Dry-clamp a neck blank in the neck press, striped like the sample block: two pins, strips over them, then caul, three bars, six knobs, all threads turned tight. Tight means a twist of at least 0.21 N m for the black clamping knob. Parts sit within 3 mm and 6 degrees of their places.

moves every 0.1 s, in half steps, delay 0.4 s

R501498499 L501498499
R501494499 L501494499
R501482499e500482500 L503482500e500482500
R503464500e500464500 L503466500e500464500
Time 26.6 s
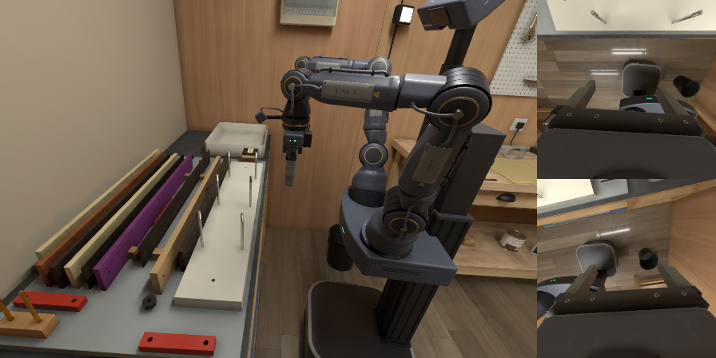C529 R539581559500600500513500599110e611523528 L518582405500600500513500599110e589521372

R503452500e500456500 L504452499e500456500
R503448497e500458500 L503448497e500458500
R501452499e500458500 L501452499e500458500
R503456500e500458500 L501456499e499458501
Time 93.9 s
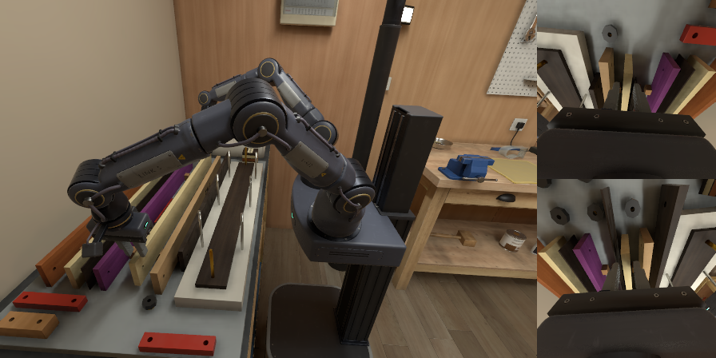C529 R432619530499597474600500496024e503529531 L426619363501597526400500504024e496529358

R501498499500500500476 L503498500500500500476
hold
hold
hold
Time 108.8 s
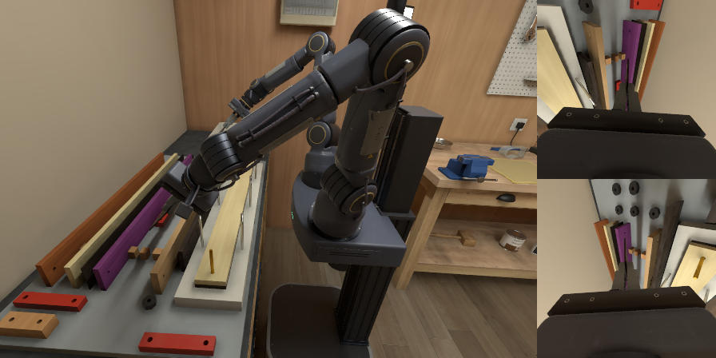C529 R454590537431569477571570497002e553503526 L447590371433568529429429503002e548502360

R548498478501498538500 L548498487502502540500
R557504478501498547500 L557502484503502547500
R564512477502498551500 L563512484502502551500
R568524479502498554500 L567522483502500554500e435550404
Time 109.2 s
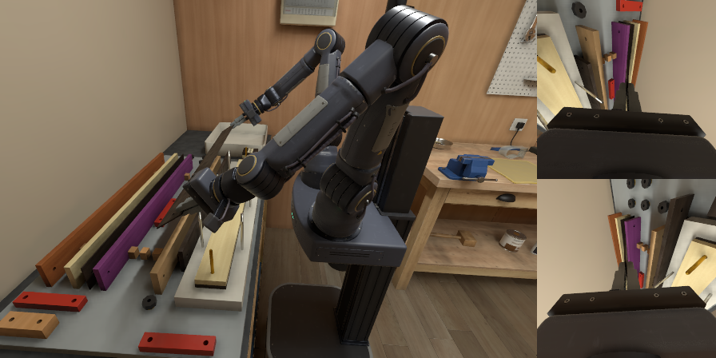C529 R462588534418552478554584498002e558501522 L456588367420552529446416502002e555501363

R560544481502498548500 L560542484503500550500
R551564484501498541500 L553562485502500542500
R536572491500500525500 L534570492502498528500
R516566496500500511500 L514566497
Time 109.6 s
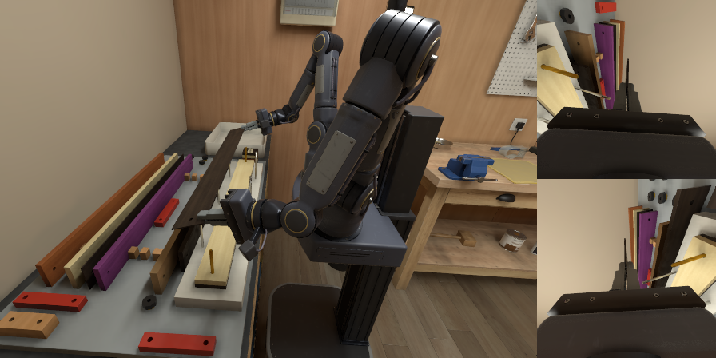C529 R476591530404520478520598500002e552505531 L469592363407520530479402501002e546505353

R504544499 L506544500
R501518499 L503518500501500501500
hold
L501498501
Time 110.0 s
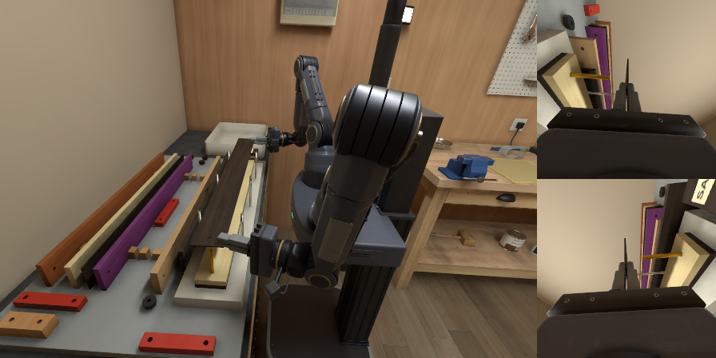C529 R483605528402500478500600500002e540529557 L477606361405500530500400501002e534529327

hold
hold
hold
R503504500 L501502501
R503508500 L501508501
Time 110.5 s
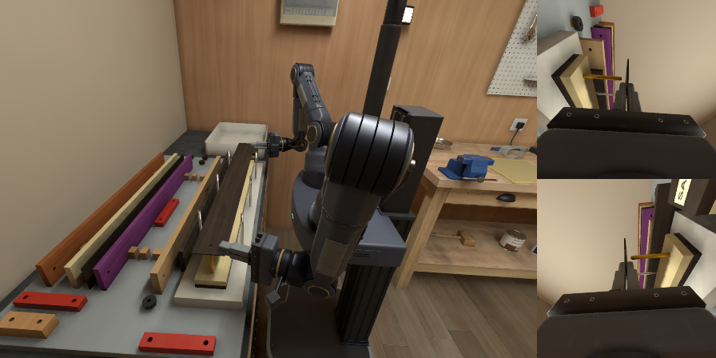C529 R483608527402500478500600500002e539532559 L477608361405500530500400500002e533532325

R503510500 L501510501
R501510499 L501508501
R500510500 L501508501
R501508501 L501508501
R503504500 L503506500
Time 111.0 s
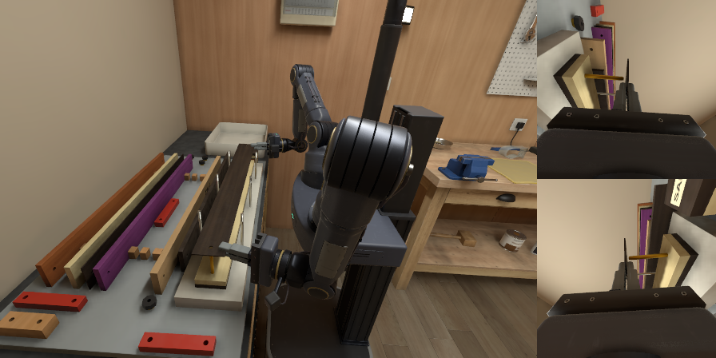C529 R483609528402500479500600500002e538533560 L477609361405500530500400500002e533533325

hold
R501500499
L501498501
hold
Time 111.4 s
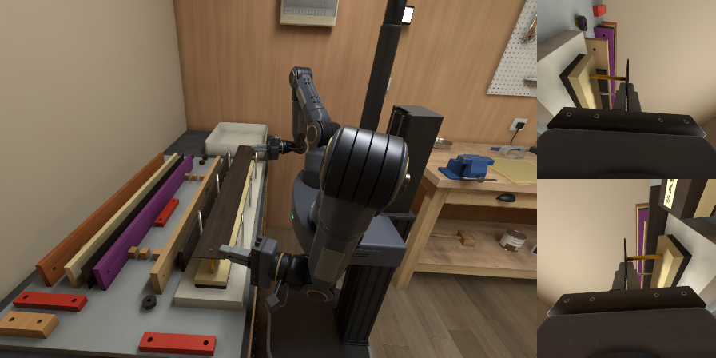C529 R483611528402500479500600500002e538536561 L477611361405500530500400500002e532536323

hold
R501512499 L501510501
R501526499 L500526500
R499542499e494550525 L500542500
R499550499 L500548500501498501500
R500544500 L501542501
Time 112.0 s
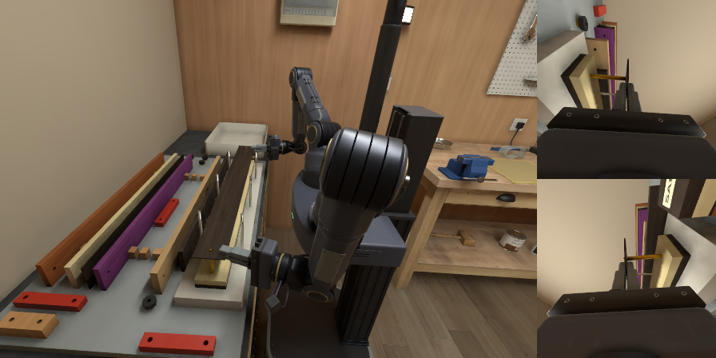C529 R483612528402500478500600500002e538536561 L477612361405500530500400500002e532536323

R501534499500500497511 L500532500500500500511
R501518499500500492500 L500516500500500492500
R500504500500500483500 L500504500499500484500
R500498500500500477500 L500500500499498479500
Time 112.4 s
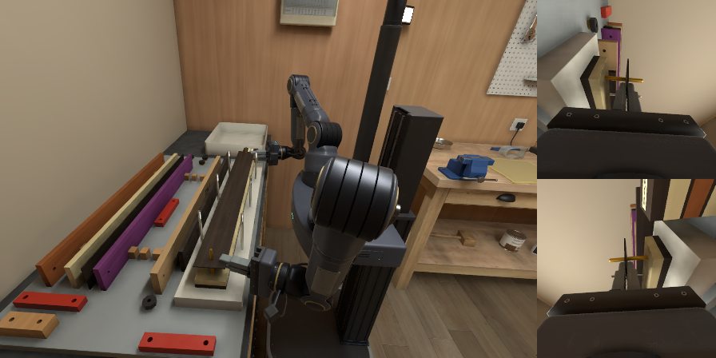C529 R483620528402500478500600500002e536547566 L477620361405500530500400500002e529546318

R500500500499500473500 L500500500500498475500
R501500501498500472500 L503500500499500470500
R504500501499500470500 L503500500499500470500
R508500500500500480500 L507498499500500480500
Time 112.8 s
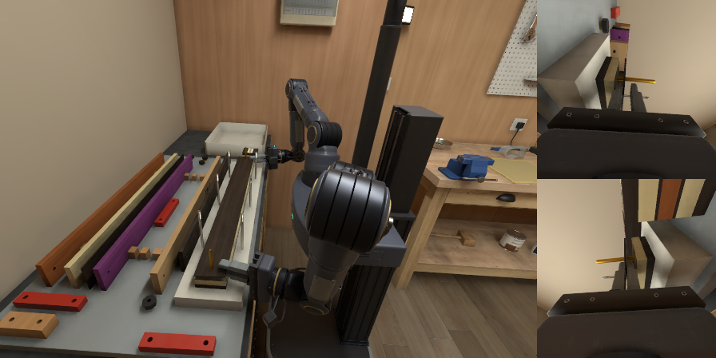C529 R482625528403508478508600500011e535545565 L476625361405508530492400501014e528545319

R513500499500500492500 L513498499499500490500
R514500500499500493500 L514498500499500493500
R516500502500500492500 L514498500499500493500
R517500500 L516500499
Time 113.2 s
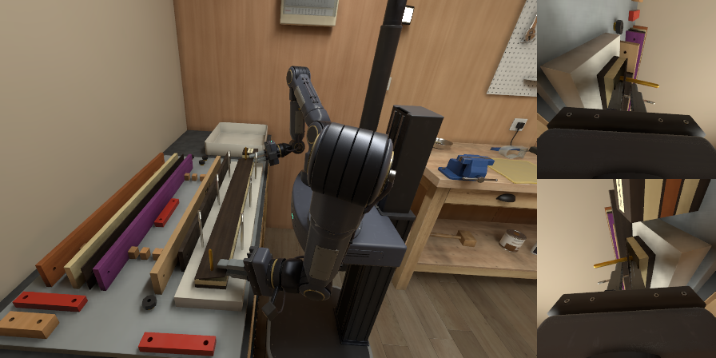C529 R482625528406526478527596499013e535533558 L476625361408526529473404501014e528534326

R518500499 L517500500
R521500499 L520498500
R521500499 L521498499
R514498500 L514498500
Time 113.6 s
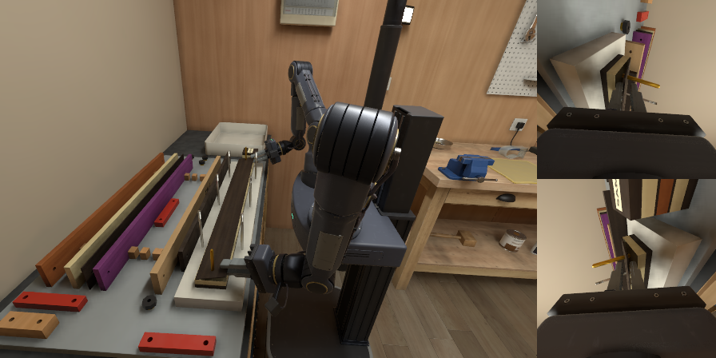C529 R485625528408532478533594499013e536529556 L479625361410532529467406501014e530529329

hold
hold
hold
hold
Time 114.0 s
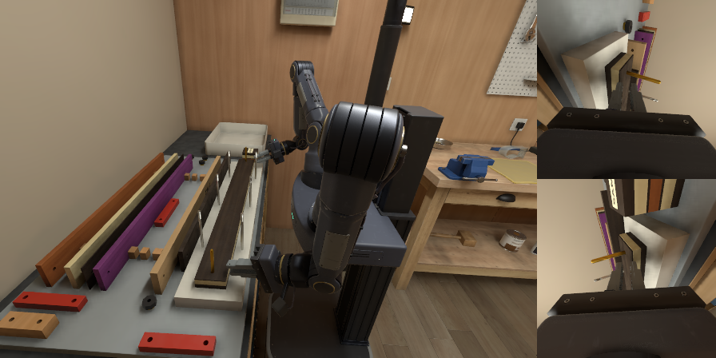C529 R489625527408533478534594499013e538529556 L483625361410533529466406502013e531529328

hold
R501500501
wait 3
R500476514497494491518 L499476484503506492518
R494448528493486484500 L493448470506512483500
R485422537488478481500 L482424464510522482500
